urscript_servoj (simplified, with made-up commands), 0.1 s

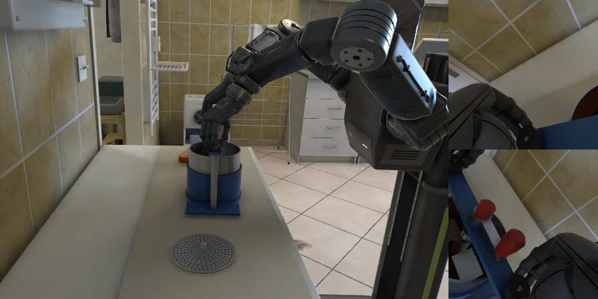R joints 129 31 -122 106 93 -46 48, 535 -59 999, -2 -1 -100, 89 46 -2, 20, tips 12 24 104, 18 57 106, 3 56 105, -11 51 102, -24 52 92. L joints 134 29 -128 108 86 -71 101, 536 139 998, -1 -1 -100, -89 -45 2, 20, tips 11 -23 104, 18 -56 105, 3 -56 104, -10 -51 103, -24 -54 92. Torso joints 625. Base. Camera 538 997 1275, -3 -95 -32, -100 1 4
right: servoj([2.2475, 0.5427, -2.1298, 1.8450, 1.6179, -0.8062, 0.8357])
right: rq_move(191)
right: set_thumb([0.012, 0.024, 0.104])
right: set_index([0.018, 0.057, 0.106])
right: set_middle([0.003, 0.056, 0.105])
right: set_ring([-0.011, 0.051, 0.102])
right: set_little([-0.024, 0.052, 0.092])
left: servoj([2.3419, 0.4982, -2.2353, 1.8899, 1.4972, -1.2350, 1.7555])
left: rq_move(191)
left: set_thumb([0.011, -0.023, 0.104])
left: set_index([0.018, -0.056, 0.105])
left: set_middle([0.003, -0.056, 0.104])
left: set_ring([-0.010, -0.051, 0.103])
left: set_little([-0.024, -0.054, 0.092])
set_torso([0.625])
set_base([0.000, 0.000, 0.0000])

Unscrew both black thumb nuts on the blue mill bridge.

right: servoj([2.1138, 0.6317, -2.0000, 1.7595, 1.8550, -0.7775, 0.2067])
right: rq_move(193)
right: set_thumb([0.012, 0.023, 0.104])
right: set_little([-0.024, 0.054, 0.092])
left: servoj([2.3938, 0.3029, -2.3440, 1.7720, 1.6960, -1.3347, 2.0439])
left: rq_move(193)
left: set_thumb([0.010, -0.023, 0.104])
left: set_index([0.018, -0.057, 0.105])
left: set_middle([0.003, -0.057, 0.105])
left: set_ring([-0.010, -0.052, 0.103])
left: set_little([-0.024, -0.055, 0.092])
set_base([0.000, 0.000, -0.0004])
